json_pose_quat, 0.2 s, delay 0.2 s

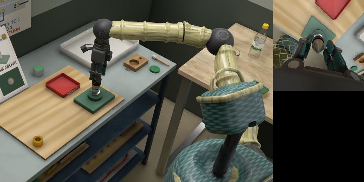R 800 -90 165, 0 0 -100, 56 -83 0, 46. Camera -335 827 1276, 54 -56 -63, -62 -77 16
{"arm": {"position": [0.800, -0.090, 0.165], "rotation": [0.002, -0.955, -0.296, -0.001], "gripper": 0.046}}

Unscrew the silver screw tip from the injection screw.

{"arm": {"position": [0.799, -0.090, 0.162], "rotation": [-0.002, -0.984, -0.178, 0.001]}}
